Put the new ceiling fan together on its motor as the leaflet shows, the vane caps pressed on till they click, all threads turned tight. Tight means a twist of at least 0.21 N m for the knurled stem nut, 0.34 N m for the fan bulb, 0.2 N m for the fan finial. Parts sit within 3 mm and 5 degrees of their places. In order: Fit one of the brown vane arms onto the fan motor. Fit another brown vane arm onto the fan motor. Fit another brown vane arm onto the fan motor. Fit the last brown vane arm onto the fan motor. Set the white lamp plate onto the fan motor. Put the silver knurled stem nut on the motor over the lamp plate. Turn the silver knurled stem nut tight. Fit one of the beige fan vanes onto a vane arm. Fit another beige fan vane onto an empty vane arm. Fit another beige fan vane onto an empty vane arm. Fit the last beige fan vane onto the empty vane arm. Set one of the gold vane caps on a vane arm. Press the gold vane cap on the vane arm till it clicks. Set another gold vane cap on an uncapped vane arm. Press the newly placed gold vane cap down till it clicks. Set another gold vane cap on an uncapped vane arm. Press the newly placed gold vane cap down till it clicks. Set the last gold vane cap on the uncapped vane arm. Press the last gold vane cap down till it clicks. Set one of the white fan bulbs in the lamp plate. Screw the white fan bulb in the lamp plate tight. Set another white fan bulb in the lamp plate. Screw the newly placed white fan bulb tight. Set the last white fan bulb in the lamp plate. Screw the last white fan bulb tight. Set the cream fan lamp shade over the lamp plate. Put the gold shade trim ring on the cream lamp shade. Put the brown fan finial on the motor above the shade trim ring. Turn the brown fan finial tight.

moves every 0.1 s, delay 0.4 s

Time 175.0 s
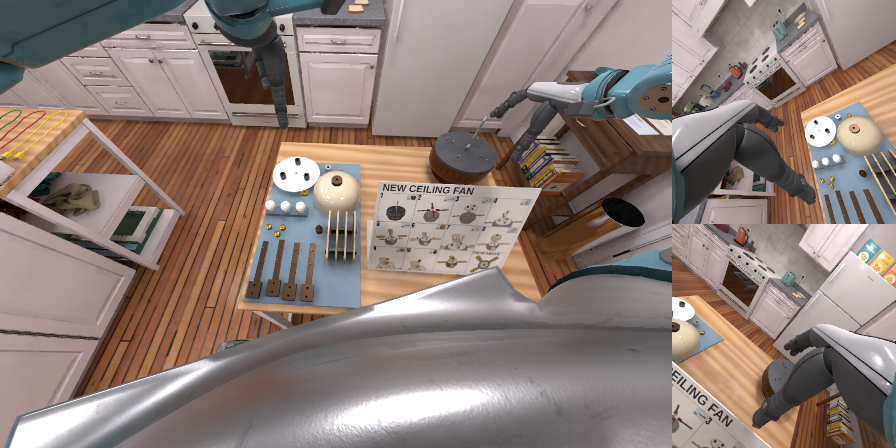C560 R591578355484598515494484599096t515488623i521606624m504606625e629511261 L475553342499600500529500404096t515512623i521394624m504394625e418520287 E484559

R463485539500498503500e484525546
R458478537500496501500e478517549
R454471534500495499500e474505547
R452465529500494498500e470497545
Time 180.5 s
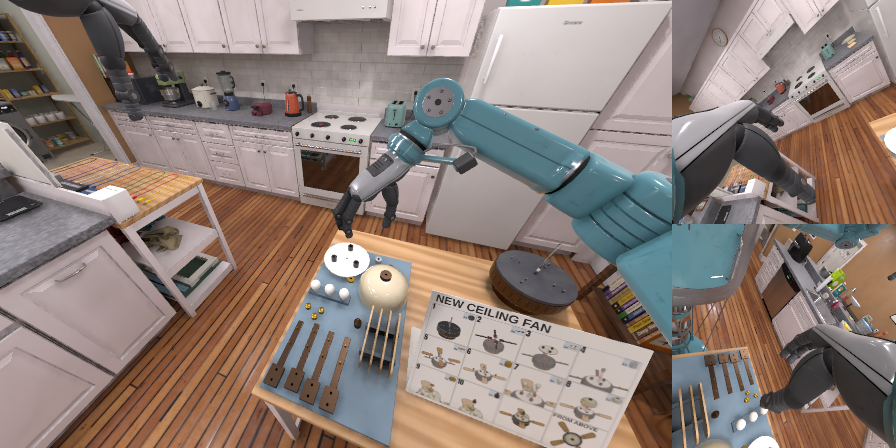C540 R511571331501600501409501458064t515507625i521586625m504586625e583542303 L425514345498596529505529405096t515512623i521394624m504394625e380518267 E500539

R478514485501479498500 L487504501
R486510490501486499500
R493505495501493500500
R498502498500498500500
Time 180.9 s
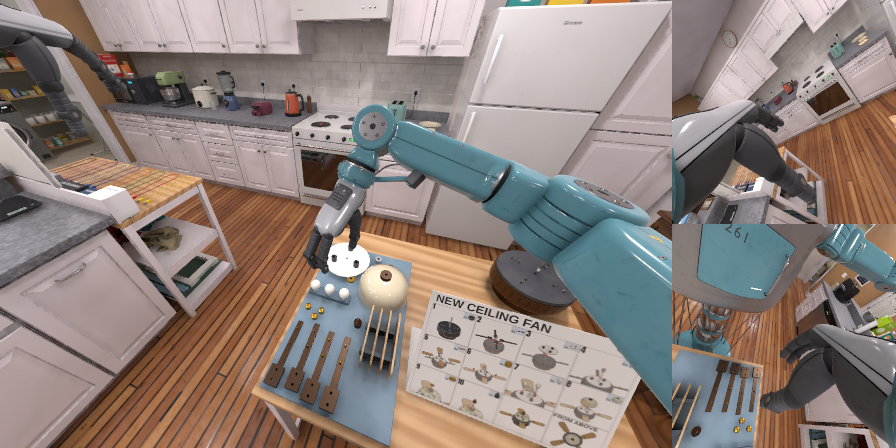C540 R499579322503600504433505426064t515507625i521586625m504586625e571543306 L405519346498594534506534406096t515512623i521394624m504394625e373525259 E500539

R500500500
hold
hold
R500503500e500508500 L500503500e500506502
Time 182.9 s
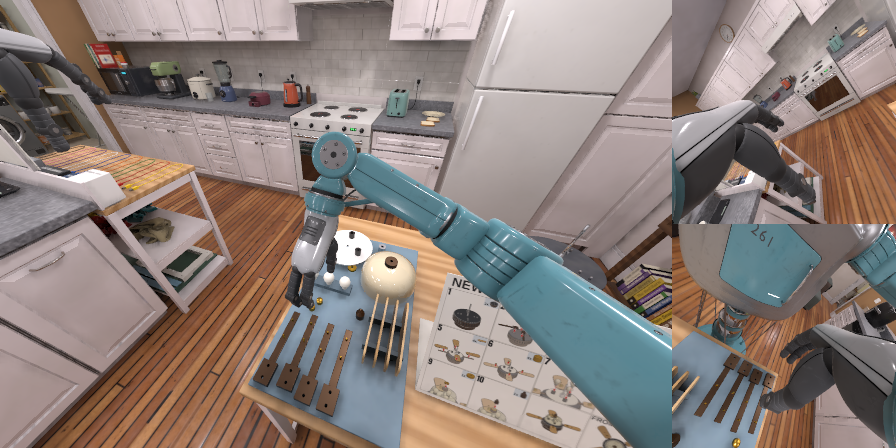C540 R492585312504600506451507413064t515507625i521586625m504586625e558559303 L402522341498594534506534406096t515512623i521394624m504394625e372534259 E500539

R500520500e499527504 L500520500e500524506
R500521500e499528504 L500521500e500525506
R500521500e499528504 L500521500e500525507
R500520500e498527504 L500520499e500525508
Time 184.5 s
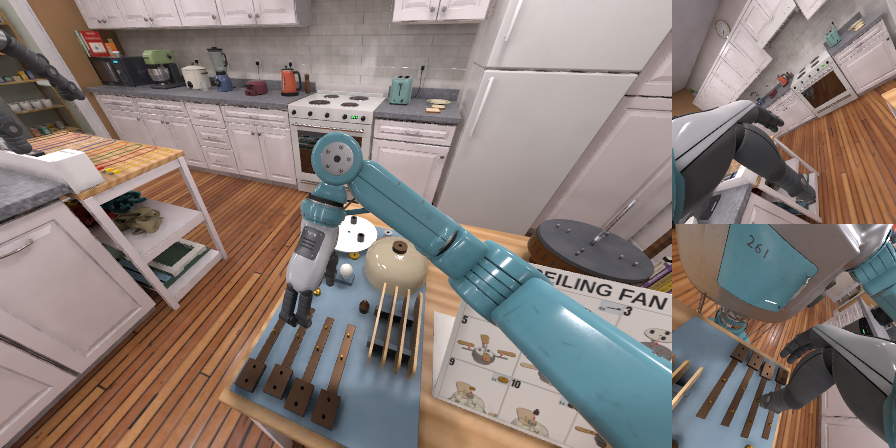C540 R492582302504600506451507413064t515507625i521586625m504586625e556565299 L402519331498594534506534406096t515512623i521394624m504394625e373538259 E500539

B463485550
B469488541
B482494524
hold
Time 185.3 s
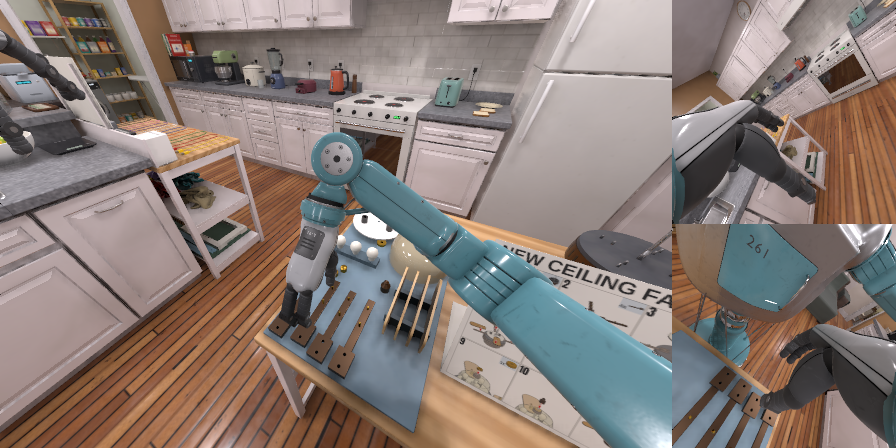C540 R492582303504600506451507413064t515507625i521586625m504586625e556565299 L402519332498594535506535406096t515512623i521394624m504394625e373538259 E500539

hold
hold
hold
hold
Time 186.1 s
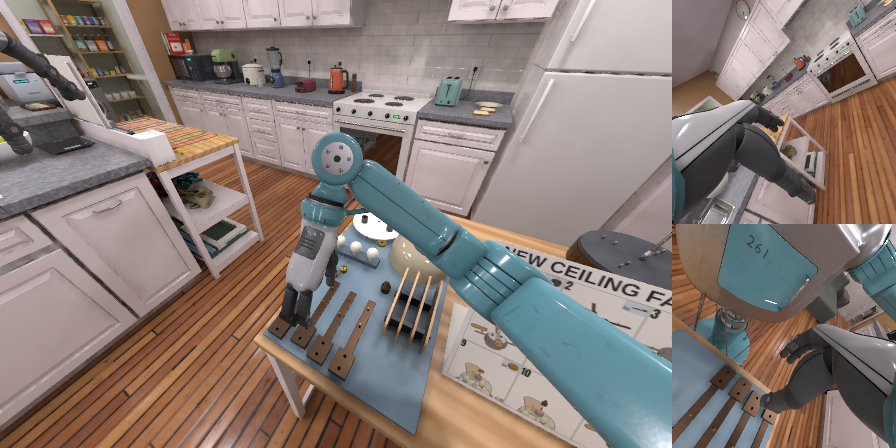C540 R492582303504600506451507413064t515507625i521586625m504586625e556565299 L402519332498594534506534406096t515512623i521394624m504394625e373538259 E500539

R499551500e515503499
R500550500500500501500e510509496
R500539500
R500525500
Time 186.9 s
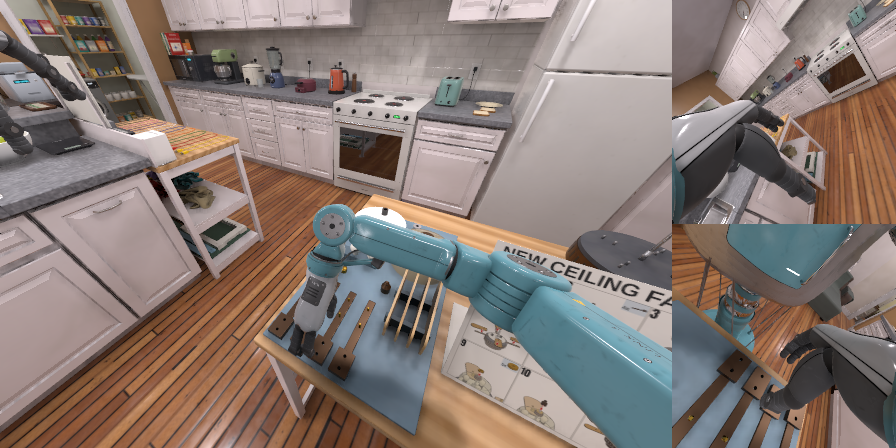C540 R492611302503600506451507413064t515507625i521586625m504586625e564569298 L402519332498594534506534406096t515512623i521394624m504394625e373538259 E500539

R500500500
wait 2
R499509499
R499518499
R499526499
R499530500
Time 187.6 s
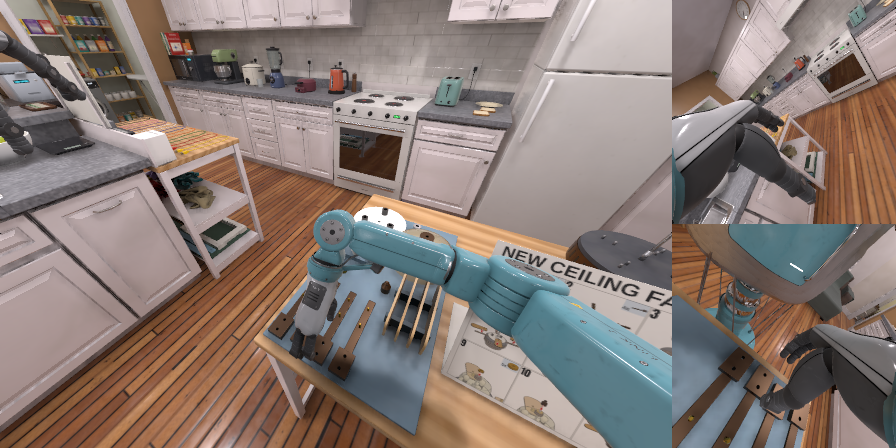C540 R492613302503600506451507413064t515507625i521586625m504586625e564570297 L402519332498594534506534406096t515512623i521394624m504394625e373538259 E500539

R499528499
R499520500500500500500
R500511500
R500504500
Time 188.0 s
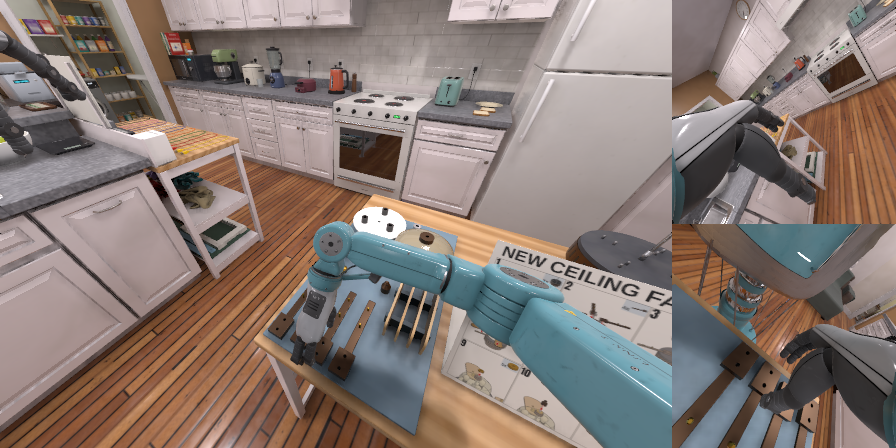C540 R492623302503600506451507413064t515507625i521586625m504586625e563575295 L402519332498594534506534406096t515512623i521394624m504394625e373538259 E500539

hold
hold
hold
Rt500504500i500495500m500495500
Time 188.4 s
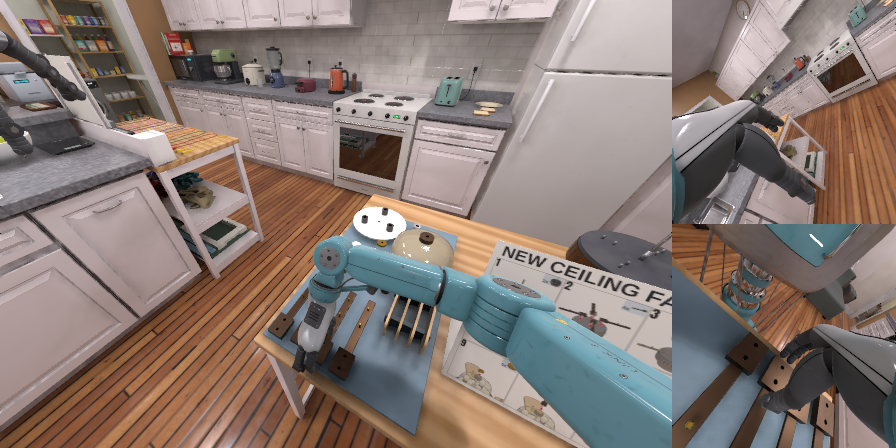C540 R491629302503600506451507413064t515507625i521586625m504586625e562577294 L402519332498594534506534406096t515512623i521394624m504394625e373538259 E500539

hold
Ri500495500m500495500
Rt500504500i500495500m500495500
Ri500495500m500495500
Rt500504500i500495500m500495500
Rt500504500i500495500m500495500
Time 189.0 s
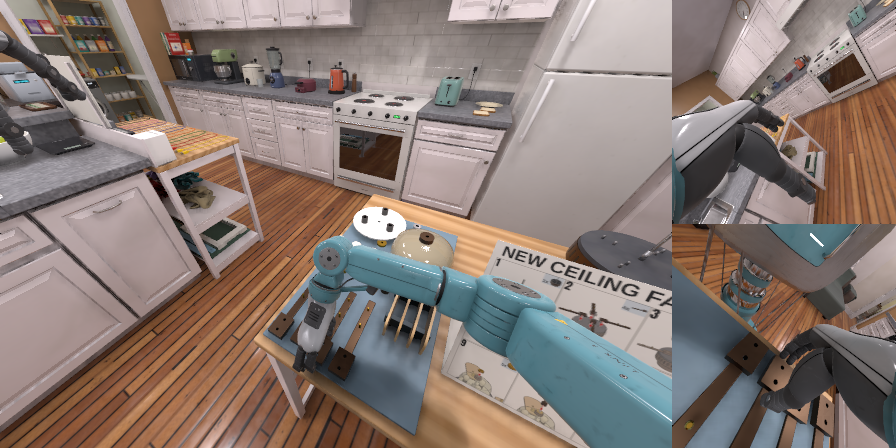C540 R491629302503600506451507413057t515510625i521582625m504582625e562577294 L402519332498594534506534406096t515512623i521394624m504394625e373538259 E500539

Rt500504500i500495500m500495500
Rt500503500i500498500m500499500
Rt500512498i500494499m500497499
Rt501521496i500489498m500495498
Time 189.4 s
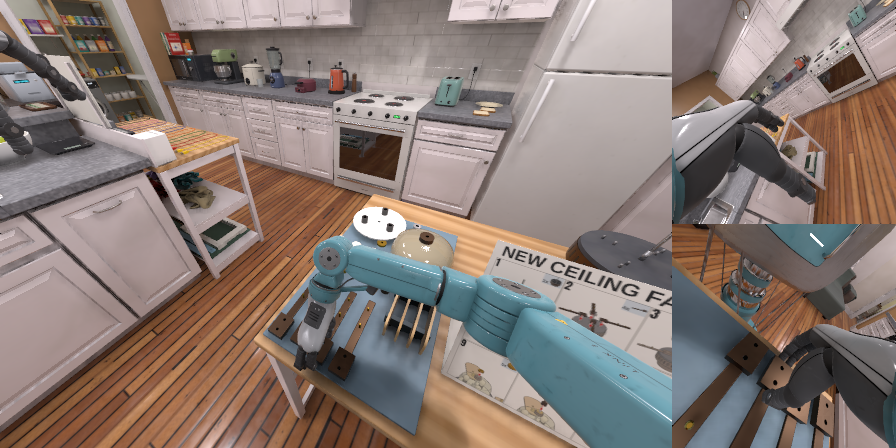C540 R491629302503600506451507413049t515513625i521577625m504577625e562577294 L402519332498594534506534406096t515512623i521394624m504394625e373538259 E500539

Rt501523495i500487497m500493498
Rt502524496i499484497m500491498
Rm500490498
hold
Rt502524495
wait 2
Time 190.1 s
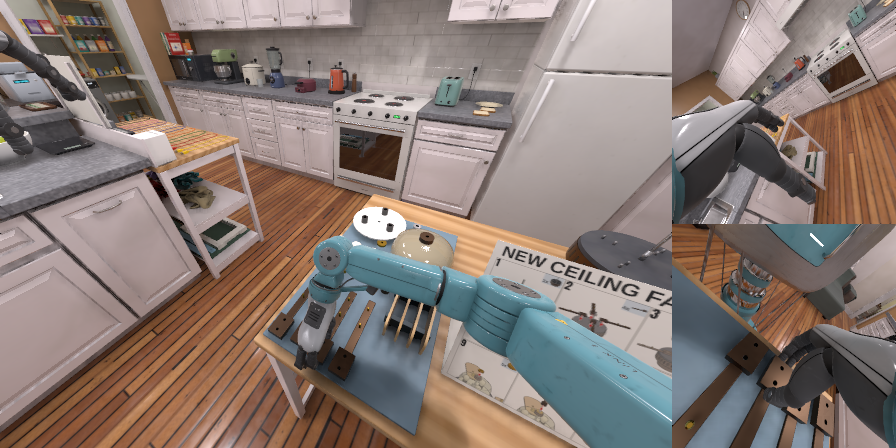C540 R491629302503600506451507413045t515516624i521575625m504576625e562577294 L402519332498594534506534406096t515512623i521394624m504394625e373538259 E500539

R500490500
R502478502500501500500
R510467509500506500500
R518460518500512500500e522480508
R526458525500516500500e528478507
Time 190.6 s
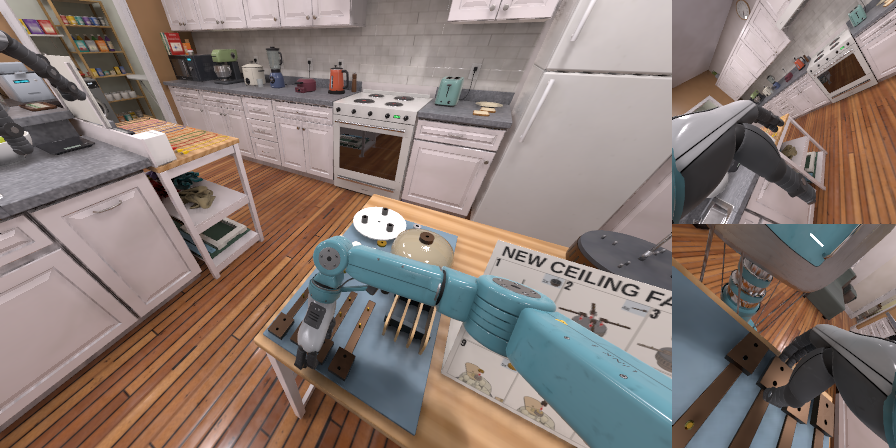C540 R491628302503600506451507413045t515515625i521575625m504575625e563577294 L402519332498594534506534406096t515512623i521394624m504394625e373538259 E500539

R529457528500519500500e530478504
R530457529500520500500
R531457529500520500500
R531458529500520500500
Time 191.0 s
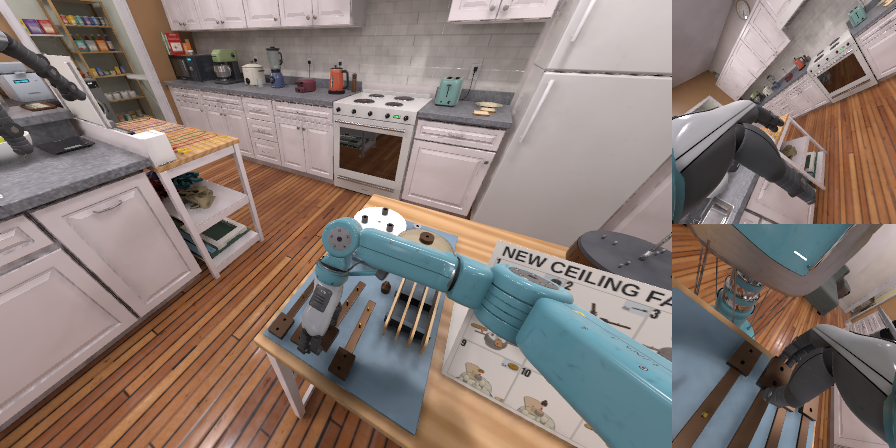C540 R495616306504600506444507418045t516515625i521575625m504575625e568572296 L402519332498594534506534406096t515512623i521394624m504394625e373538259 E500539

R531458529500520500500
R531457529500520499500
R531457529500520499500
R530457530500520500500t500524495
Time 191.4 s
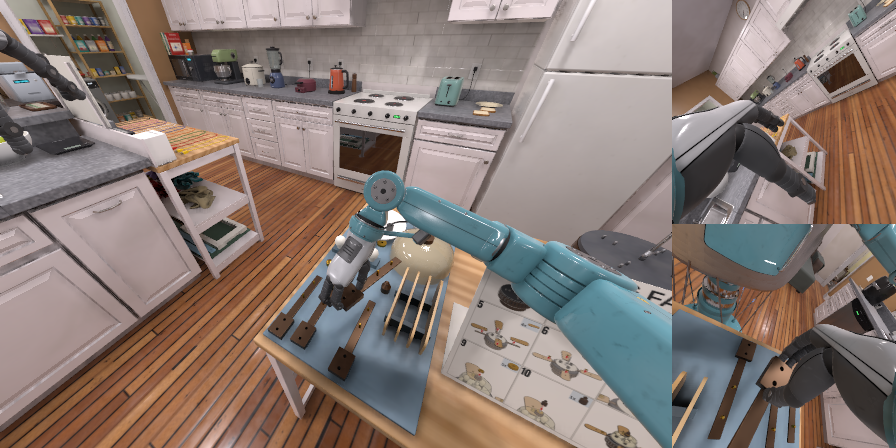C540 R510596320505600504420506440045t516515625i521575625m504575625e583561297 L402519332498594534506534406096t515512623i521394624m504394625e373538259 E500539

R531459529500520500500e512473498
R535462528500521500500e514474496
R541467525500522500500e516478494
R547477521500521499500
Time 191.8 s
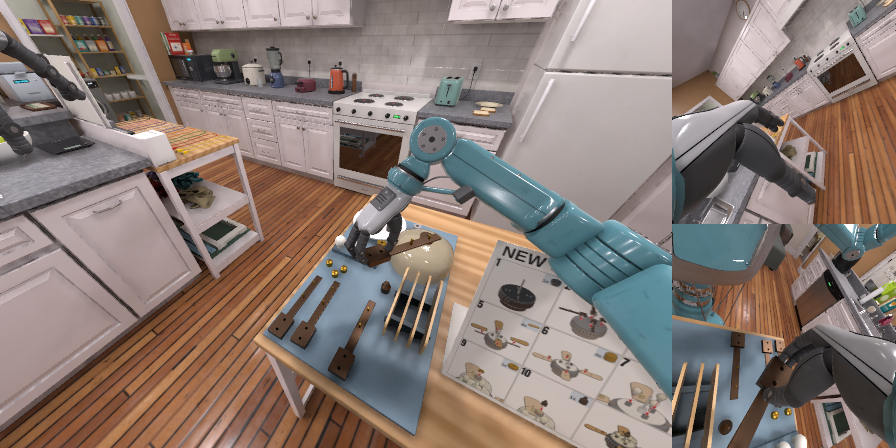C540 R521580331506600503408507463045t516515625i521575625m504575625e588553297 L402519332498594534506534406096t515512623i521394624m504394625e373538259 E500539

R553486516501521499500
R557495513501521499500
R559498511501520500500
R559500511500520500500
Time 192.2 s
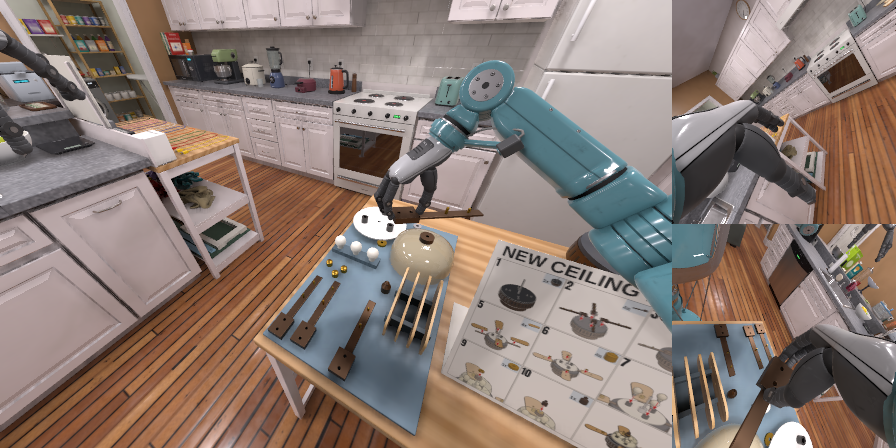C540 R539562344506600500400506497045t515515625i521574625m504575625e596542294 L402519332498594534506534406096t515512623i521394624m504394625e373538259 E500539

R559500510500520499500e522496482
R559500510500520499500e519494483
R559499510500520500500
R559499510500520500500
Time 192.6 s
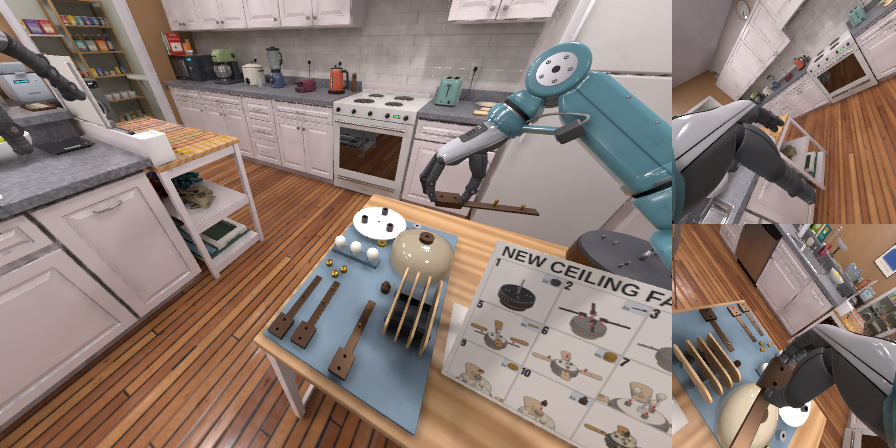C540 R563560349506600499404506527045t515515625i521574625m504575625e607541287 L402519332498594534506534406096t515512623i521394624m504394625e373538259 E500539

R559500510501520499500
R559502507501520499500
R557506503500521499500
R554514493500521499500
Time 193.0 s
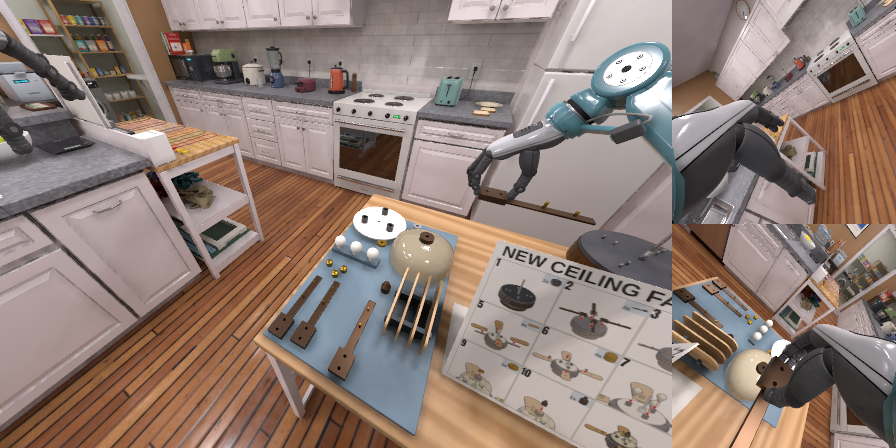C540 R585560353505600497414506551045t515515625i521574625m504575625e613540282 L402519332498594534506534406096t515512623i521394624m504394625e373538259 E500539

R550521484500521499500
R546527476500521499500e528513459
R541531471501521499500
R539533469501520500500
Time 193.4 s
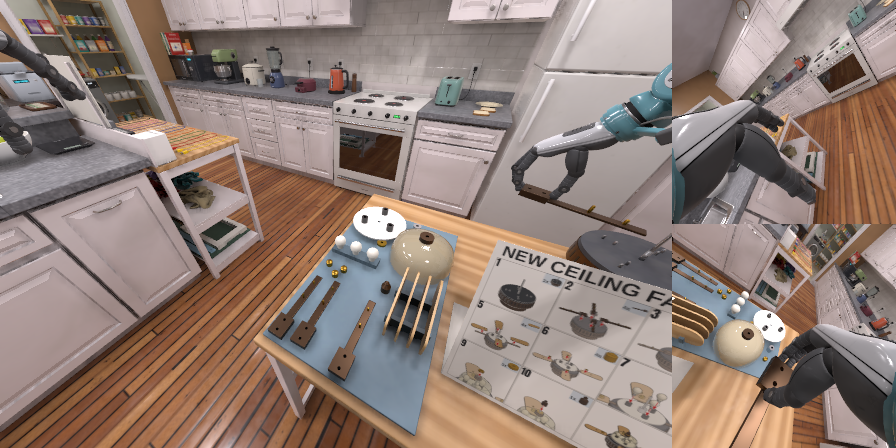C540 R613562356504600495436506577045t515515625i521574625m504575625e619539276 L402519332498594534506534406096t515512623i521394624m504394625e373538259 E500539

R538532469500520500500
R537531470500519500500
R535528472500517500500
R527521479500513500500t502524495
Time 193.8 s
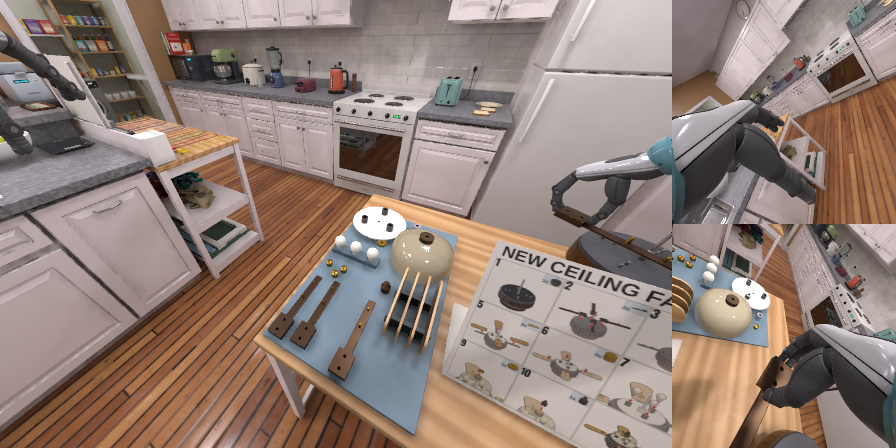C540 R633574346504600495463506593045t515515625i521574625m504575625e630545258 L402519332498594534506534406096t515512623i521394624m504394625e373538259 E500539

R517514486500509500500
R508508493
R503502498499502500500
hold
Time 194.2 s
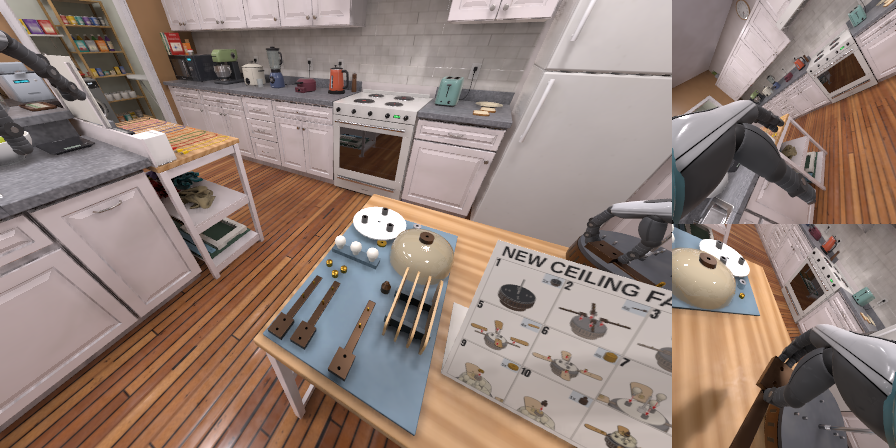C540 R648587334502600494489506599045t515515625i521574625m504575625e635544243 L402519332498594534506534406096t515512623i521394624m504394625e373538259 E500539

hold
hold
B497495503
B490487508
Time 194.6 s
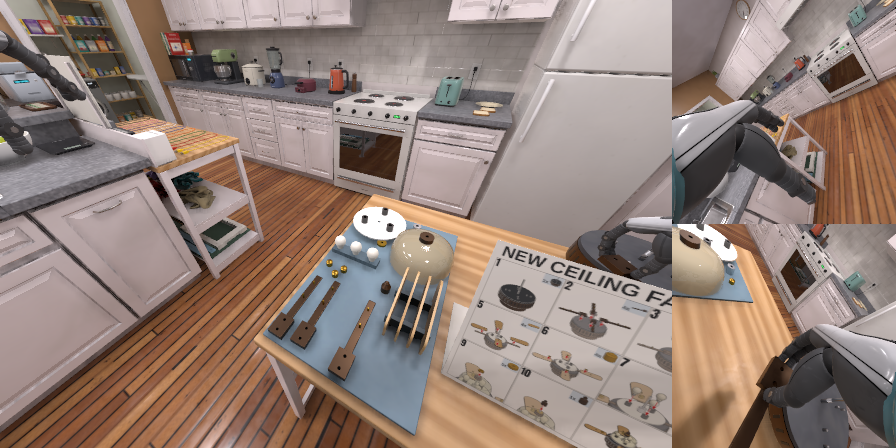C540 R651590331501600494496506600045t515515625i521574625m504575625e635544241 L402519332498594534506534406096t515512623i521394624m504394625e373538259 E500539

B483478514
B477469519
B471462523
B467456526
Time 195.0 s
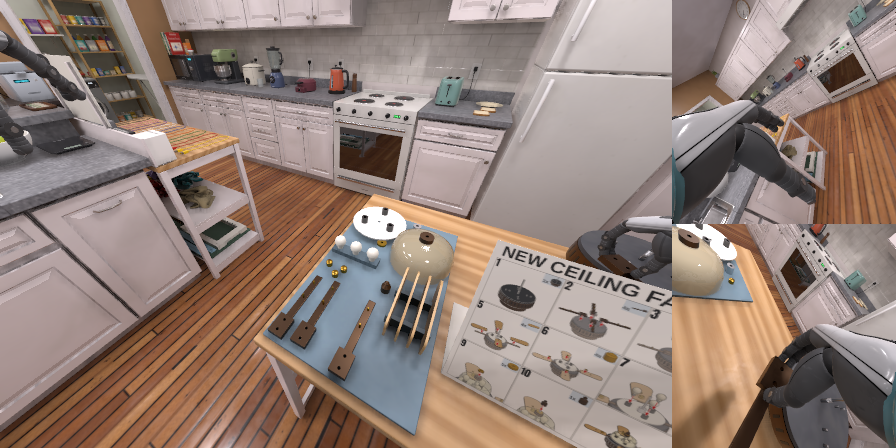C540 R651589331502600494496506600045t515515625i521574625m504575625e636544241 L402519332498594534506534406096t515512623i521394624m504394625e373538259 E500539

B464452529
B463449531
B462448531
B463449531
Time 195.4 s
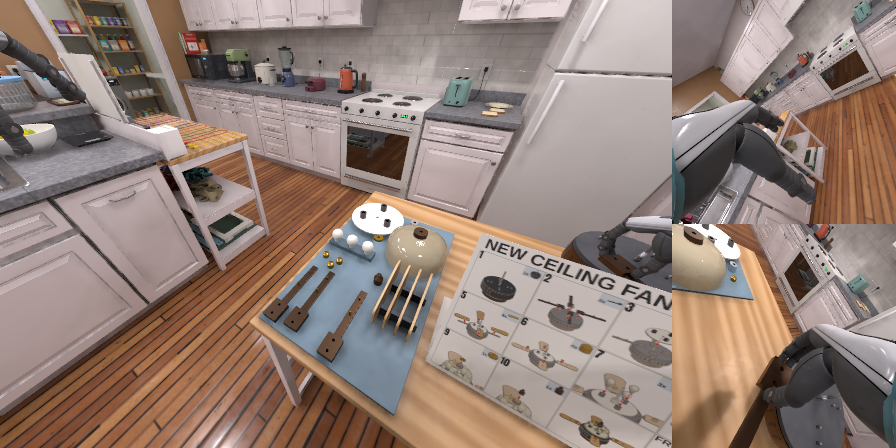C540 R651590331502600494495506600045t515515625i521574625m504575625e638544241 L402519332498594534506534406096t515512623i521394624m504394625e375538255 E500539

B465452529
B468456527
B472462523
B477470519
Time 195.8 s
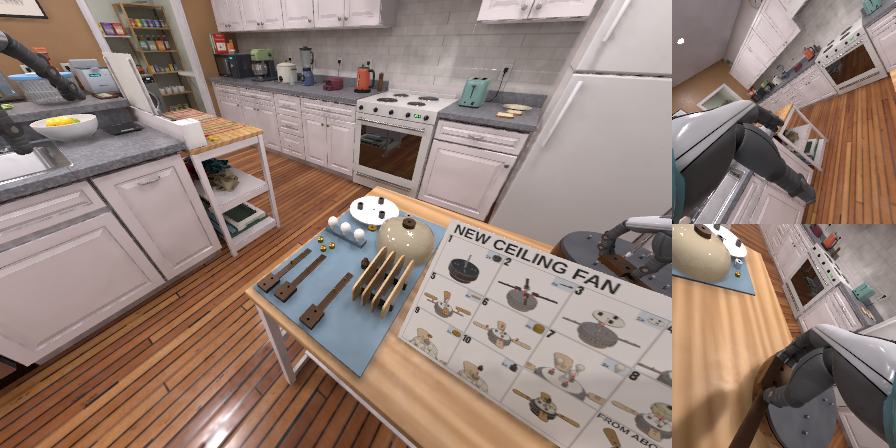C540 R651590331501600494495506600045t515515625i521574625m504575625e638544241 L402519332498594534506534406096t515512623i521394624m504394625e375538255 E500539

B483478514
B490487508
B497495503
hold
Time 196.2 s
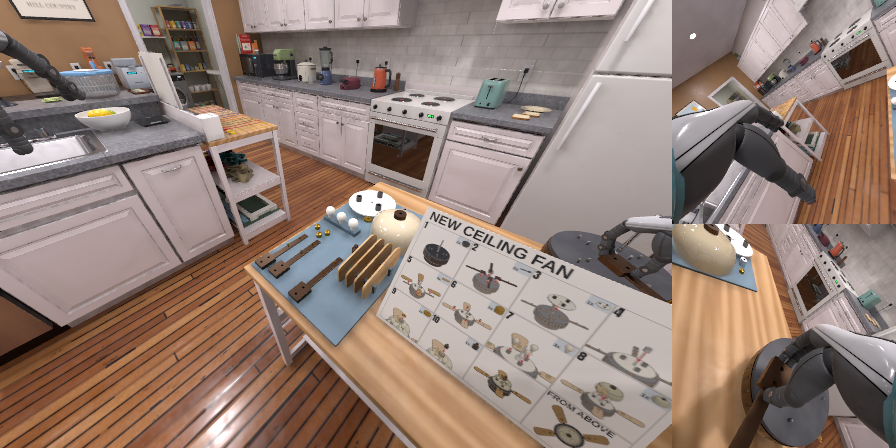C540 R651590331501600494495506600045t515515625i521574625m504575625e636544242 L402519332498594534506534406096t515512623i521394624m504394625e373538257 E500539

hold
hold
hold
hold
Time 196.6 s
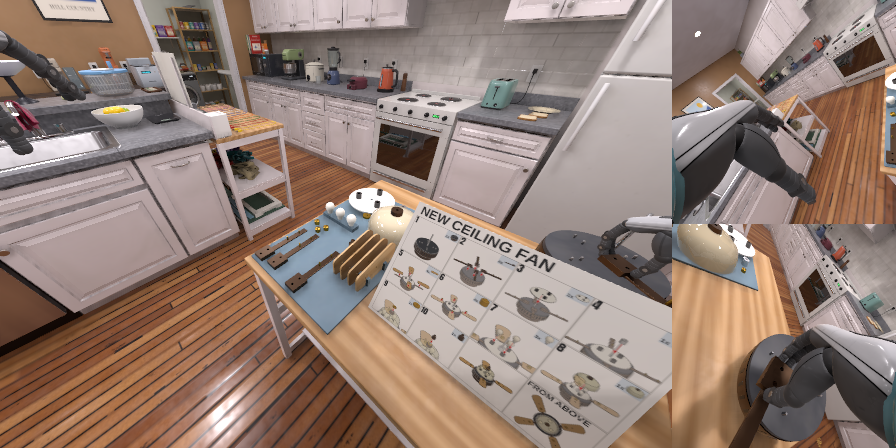C540 R651590331501600494495506600045t515515625i521574625m504575625e635544242 L402519332498594534506534406096t515512623i521394624m504394625e372538259 E500539

hold
R500490498
R501481493
R503481480
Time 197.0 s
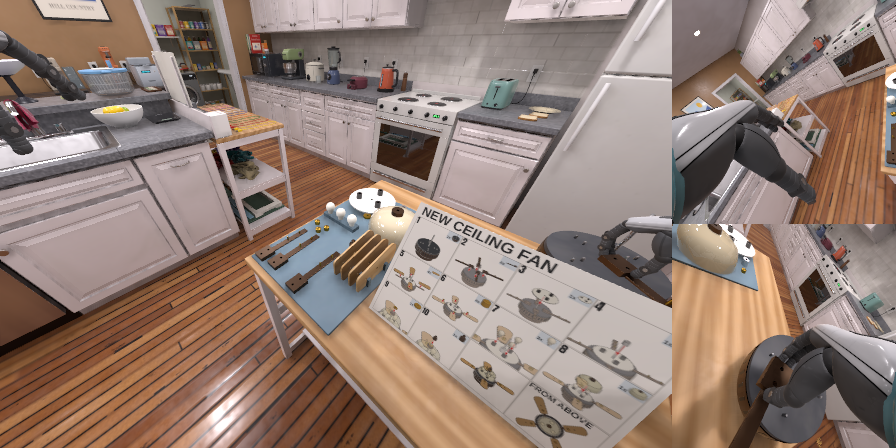C540 R651590331501600494495506600045t515515625i521574625m504575625e635544242 L402519332498594534506534406096t515512623i521394624m504394625e373538259 E500539

R506488469
R517501477
R527513496
R535522516
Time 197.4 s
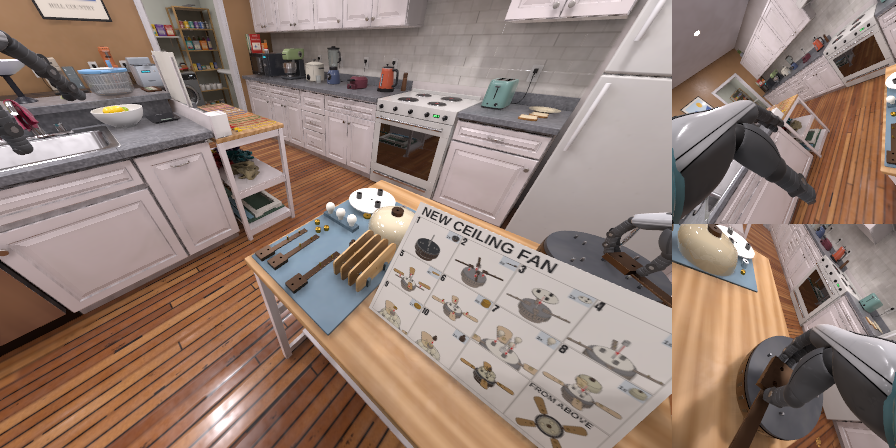C540 R651585329502600494495506600045t515515625i521574625m504575625e636542238 L402519332498594534506534406096t515512623i521394624m504394625e373538259 E500539

R536524524500500500500
R525523518
R512520509
R504512503
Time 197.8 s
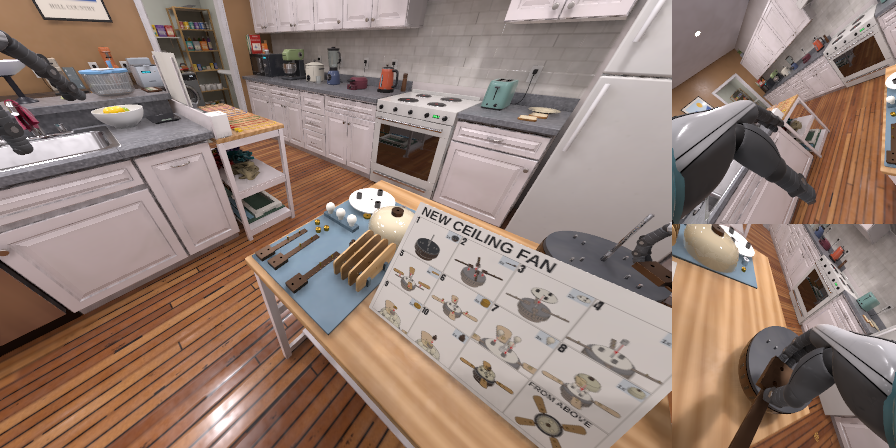C540 R660587323501600494495506600045t515515625i521574625m504575625e636543239 L402519332498594534506534406096t515512623i521394624m504394625e373538259 E500539

hold
hold
hold
hold
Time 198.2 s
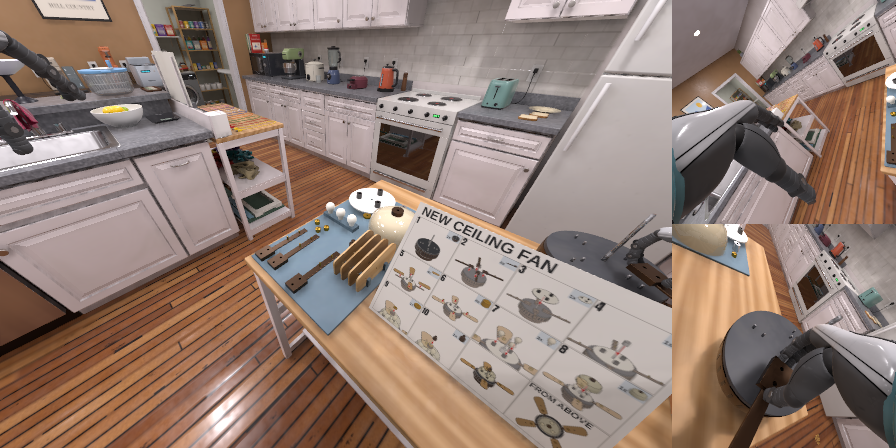C540 R669595329501600494495506600045t515515625i521574625m504575625e633547249 L402519332498594534506534406096t515512623i521394624m504394625e373538259 E500539

R500501500
R500502502
R500503503499500500500
R500504503
R500505501
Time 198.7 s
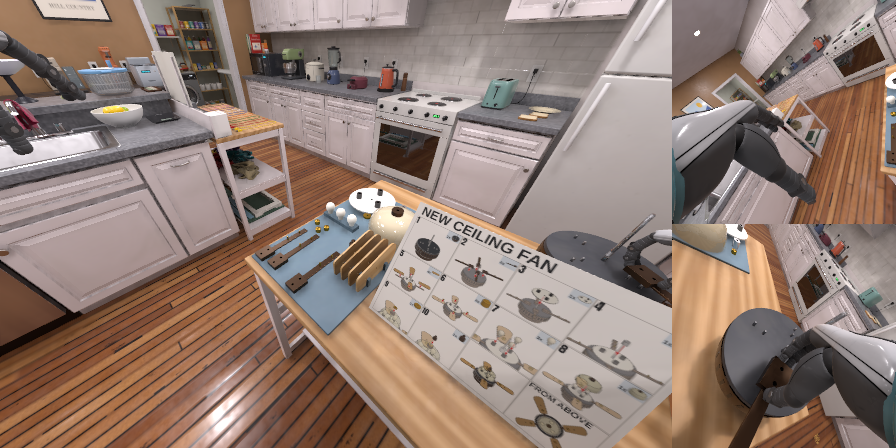C540 R669596330501600494495506600045t515515625i521574625m504575625e633548249 L402519332498594534506534406096t515512623i521394624m504394625e373538259 E500539

R500505500
R500504500
R500504500
R500505500
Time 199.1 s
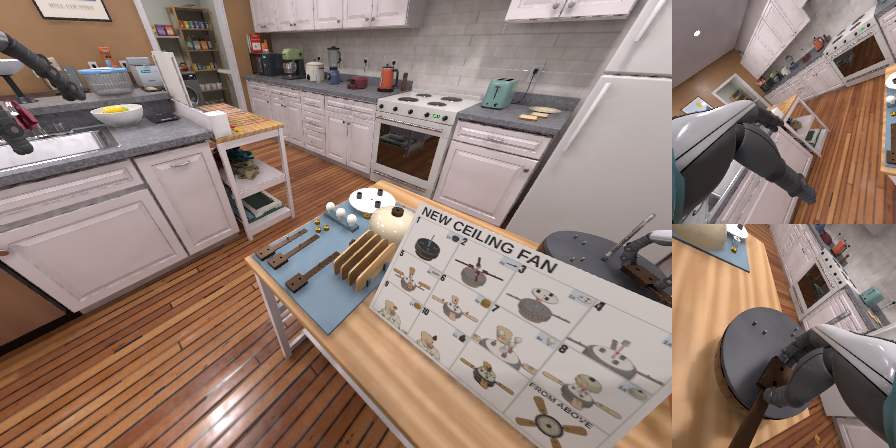C540 R669598330501600493495507600045t515515625i521574625m504575625e632549251 L402519332498594534506534406096t515512623i521394624m504394625e373538259 E500539

R500505500
R500504500
R500504500
R500503500
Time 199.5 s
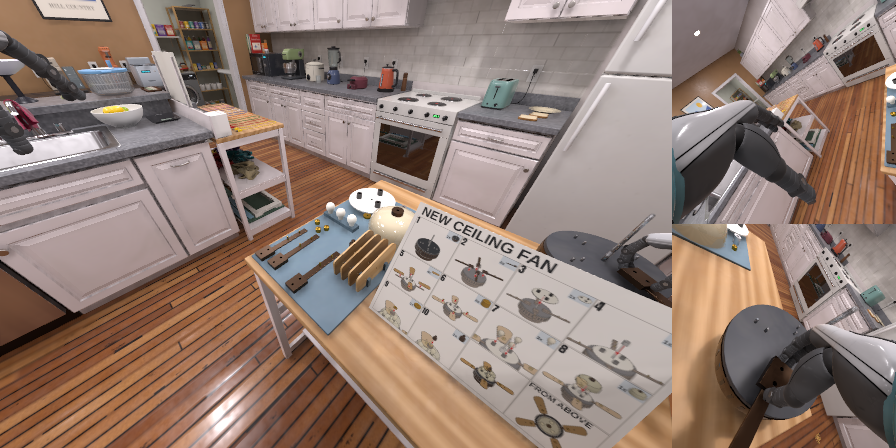C540 R669600330501600493495507600045t515515625i521574625m504575625e632549251 L402519332498594534506534406096t515512623i521394624m504394625e373538259 E500539

hold
hold
hold
hold
